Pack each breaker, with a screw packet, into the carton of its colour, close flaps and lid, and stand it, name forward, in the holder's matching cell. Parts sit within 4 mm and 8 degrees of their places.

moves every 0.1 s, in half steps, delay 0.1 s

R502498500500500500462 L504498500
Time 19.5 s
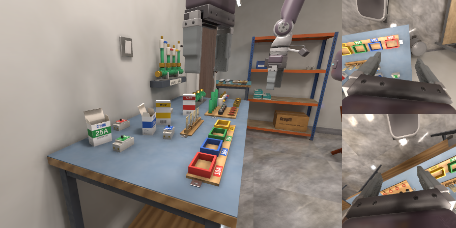C516 R609528443499600500431500427094e631406430 L516506341500600500432500427094e566400341

R492500492500494500500
R475504483500482500500
R448510469500466500500
R421516451500448500500
R402520440500436500500
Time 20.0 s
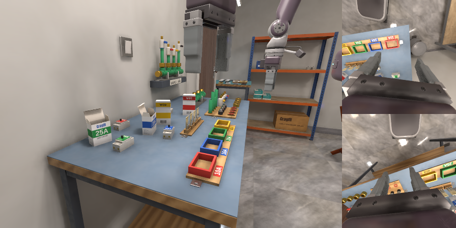C516 R600530438500600501446501416056e627408428 L516506341500600500432500427094e566400341

R392522434498430502500
R388522431498428502500
R390522430498426502500
R390520432498426502500
R388520433498426502500
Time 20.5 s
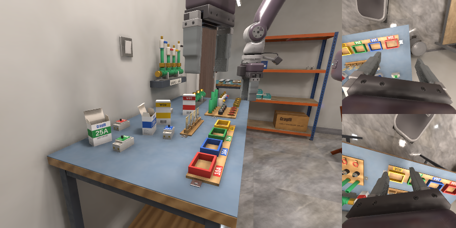C516 R566537419501600501516501401056e607424414 L516506341500600500432500427094e566400341

R390522434498430502500
R394520436498432502500
R415516447498444502500
R442512463498460502500
R469506480498478502500
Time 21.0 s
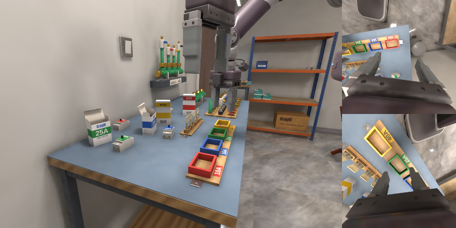C516 R542542405501600501563500423056e597440406 L516506341500600500432500427094e566400341

R490500493
R500498500498498502500
hold
R502498500500500502500 L502498500
hold
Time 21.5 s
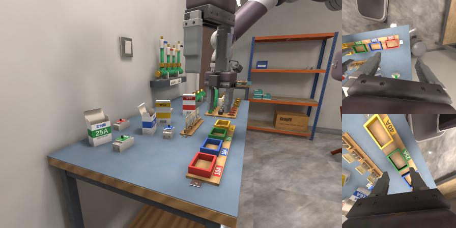C516 R539542403500600500568499427056e595444405 L516506341500600500432500427094e566400341

hold
B503501502
B510504507
B521507513
B531511520
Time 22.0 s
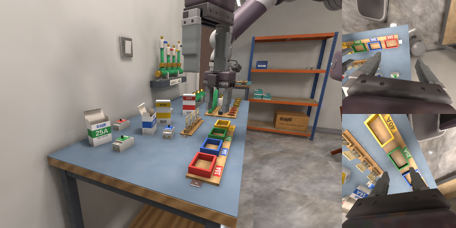C516 R537542402500600500569500428056e593444405 L515506340499600500433500426094e565400341

B540515526
B548518530
B554520534
B558521537
B560522539
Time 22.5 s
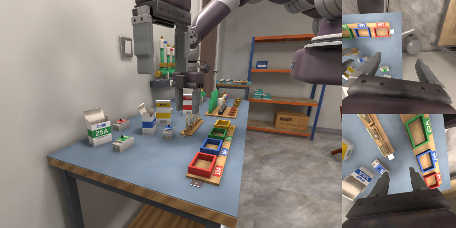C516 R504542399500600500578500437056e559444409 L490506334500600500442500418094e539400341

B560523539
B559523538
B555521536
B551519534
B544516529
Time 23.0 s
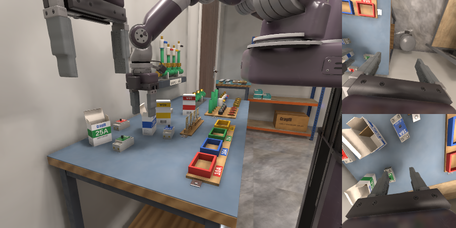C516 R469543390500600500586500449056e523444407 L464507324500600500455500411094e513400338

B536513523
B527510517
B518506511
B507502505
hold
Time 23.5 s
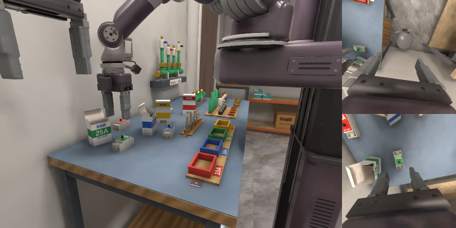C516 R455543385500600500589500454056e509444406 L454507318500600500460500408094e503400335

hold
hold
hold
hold
hold
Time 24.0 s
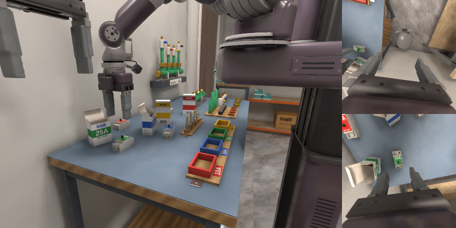C516 R456542385500600500589500454056e508444406 L455506318500600500460500408094e502400335

hold
hold
R504516502
R502538502
R504564504
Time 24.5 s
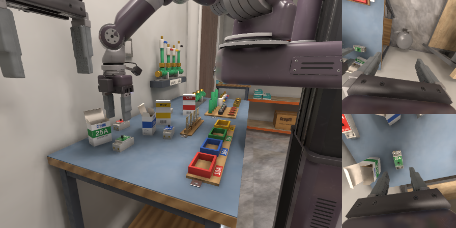C516 R456547385500600500589500454056e508447405 L455506318500600500460500408094e502400335

R506580504
R506578504 L502498502
R504564502
R502544502
R502528500
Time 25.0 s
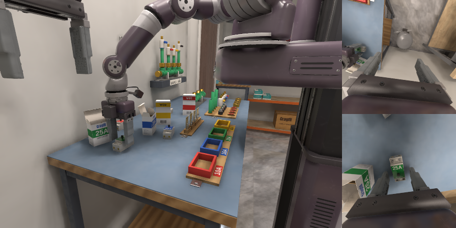C516 R457564385500600500589500454056e506460405 L454506319500600500460500408094e502400335

R502512500
hold
hold
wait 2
R504496502
hold
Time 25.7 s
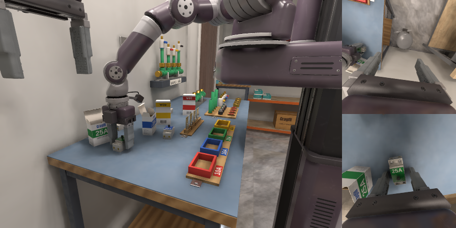C516 R457567385500600500589500454056e505463404 L455506319500600500460500408094e502400335

R504496502
hold
hold
hold
R502498502500500500471 L504498502500500500460
L504498502500500500460
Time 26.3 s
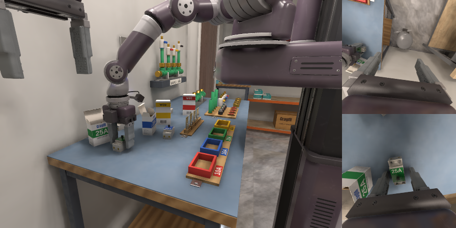C516 R457567385500600500589500454056e505463405 L455506319500600500460500408094e502400335

L502498500500500500467
hold
hold
R502498500500500502496
R502494500
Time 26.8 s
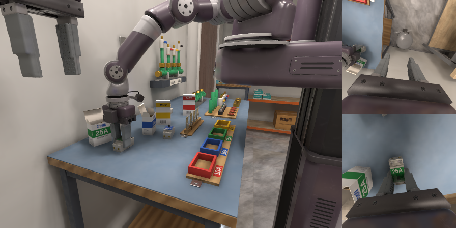C516 R457567386500600500589500454031e505463404 L454506318500600500460500408050e502400335

R504486500500500500500
R504474502 L505498510502492500500
R502460502 L508500526504478498500
R504454506498508500500 L513504547508456494500
R509458512496522502500 L518508571513434489500
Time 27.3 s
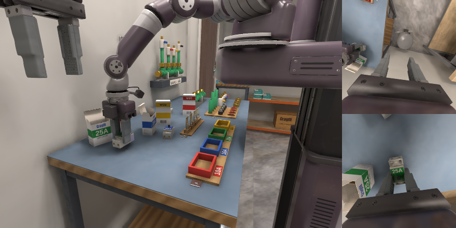C516 R457560385499600500588500453031e506456405 L455507322501600502471503404050e502400337

R513454521490542503500 L521510589517416485500
R518436531482566501500 L522510599517406481500
R522420539478582499500 L522510605515404477500
R525410543476590497500 L524510605514404471500
R527416544471594492500 L524512603514406467500
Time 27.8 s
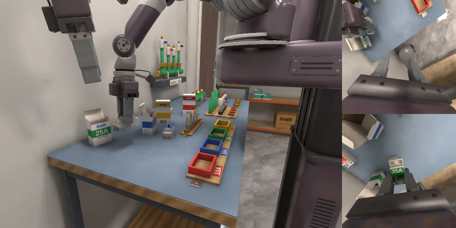C516 R460546392495599489558494418031e509439412 L459510344509598518543513411050e500401342

R527428544469594488500 L522512601512406463500
R525448545469594484500 L522510603510408459500
R525470545467592480500 L522510603507410457500
R525486545465590478500 L522510603505410454500
R525492545463588476500 L522510603505412450500
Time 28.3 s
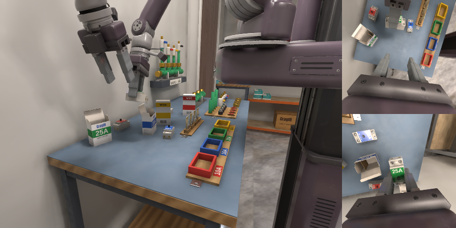C516 R467530404486594469473466410031e518421427 L465514372518591538597491477050e495404349

R525494547462586472500 L522510601505416446500
R525496547460582466500 L522508601503418442500
R525496545458580464500 L520508599500422440500
R525494545458580460500 L520508595498426440500
R525498543457574458500 L517506579499440448500
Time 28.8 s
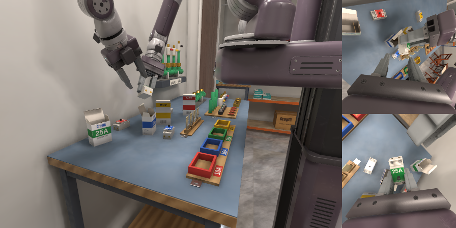C516 R474529417477582448408464484031e521421444 L471517402527577558562440552050e487412362

R522504541459568458500 L511504555500458462500
R520510535466554464500 L508500532501476478500
R513514523474536473500 L505498512501490490500
R509512512485520485500
R504504504496508494500
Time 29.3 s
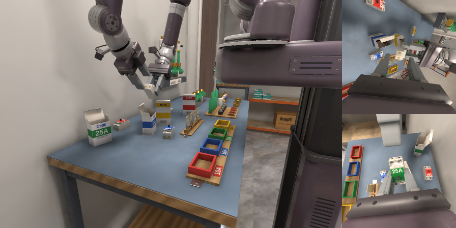C516 R479531426472571436408498539031e519426455 L473518413529571565528429565050e485415366

R504500500
hold
hold
hold
hold
L504498500
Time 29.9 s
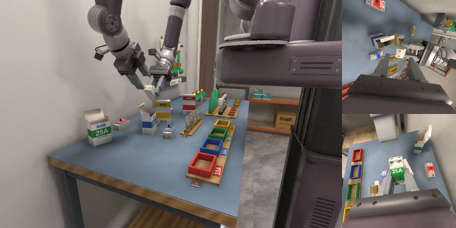C516 R479532427471571436409500540031e519426455 L473518413529570565528429564050e485415365

R502500498
hold
R502498500
hold
L502500502
L505508510
L507516518500498500500
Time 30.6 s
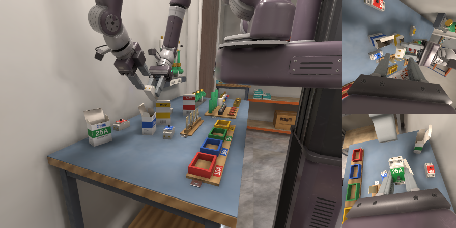C516 R479532426471571436409500540031e519427455 L473518413529570565528429564050e485415366

L512526525
L512532529500498500500
L512526525
L509514515
L504504506
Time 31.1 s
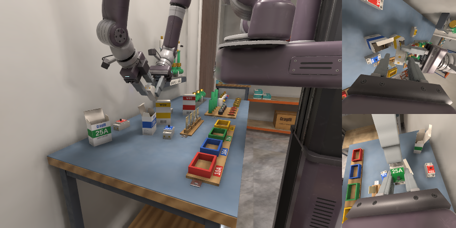C516 R479532427471571436409500540031e519426455 L476525419529570565527429565050e483420371

hold
hold
hold
L502500500500500500471
hold
hold
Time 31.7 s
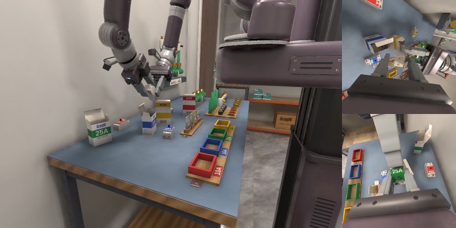C516 R479532426471571436409500540031e519426455 L476526420528570565527429565038e483421372

R502498500500500500505
hold
L502498500500500500494
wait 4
R502498498500500500525
hold
hold
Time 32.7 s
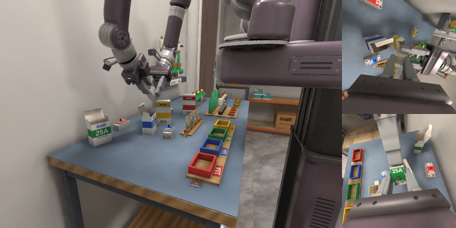C516 R479532426472571436409500540051e519427455 L476526420528570565527429565024e483421372

hold
R504492506 L502494496
R509482515 L500490492
R514470525 L495482484
R518460533 L493472476
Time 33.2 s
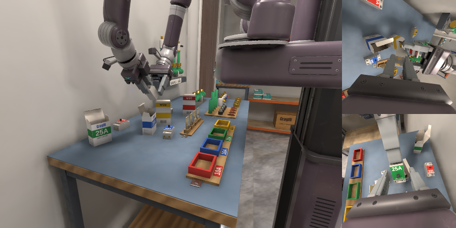C516 R480530429472571436409500541056e522424457 L475525419528570565527429565024e484419370

R516468537504496504500 L491474477500506506500
R510490535510488507500 L489486485501516516500
R505510548523472515500 L483494489502532530500
R504522570537456522500 L475496487505550546500
R509528588546444525500 L469496486505564558500
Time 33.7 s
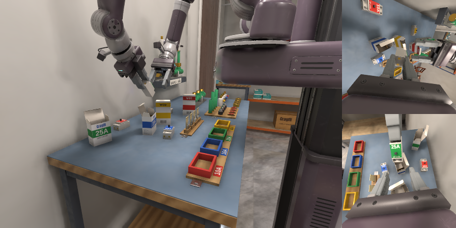C516 R483526441474577441404488526056e526420461 L471520414527574561550435557024e485416368

R512530597550436525500 L469494484504572562500
R512530601551430523500 L467492482504576560500
R510530604551426519500 L465492482501580558500
R510530604549424513500 L463494482501584554500
R510530604545422507500 L463494480499586552500
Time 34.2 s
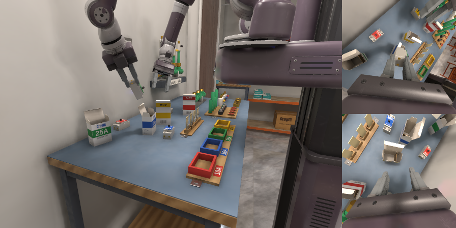C516 R485534465485592465412471462056e526422466 L463519410521585548596473506024e488414368

R510530602542422503500 L465496480497586548500
R510526598540424500500 L465498482497588544500
R509520580532436496500 L467500482494590540500
R505514556522456495500 L465504480494590538500
R504506532514474495500 L465506480492592535500
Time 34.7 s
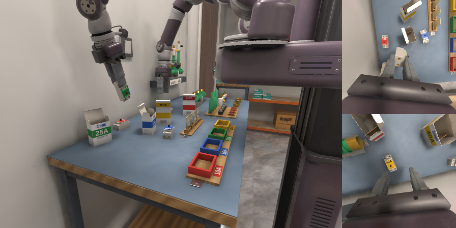C516 R488542493498600495463495407056e523429472 L451519405513595529564514424024e488414370

R503502512 L465508480490592531500
R502500502504498500500 L465508480490594529500
R502498498 L465508480487596525500
L467506480485594521500
L469506482485588515500
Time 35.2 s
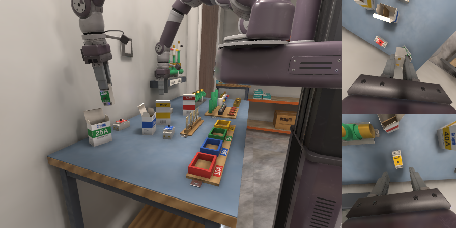C516 R488542495500600500470500405056e523429471 L441522400505599511477512403024e485418373

L473506486487574511500
L481504489490554507500
L492500492494530504500
L500500496498512502500
L502498498
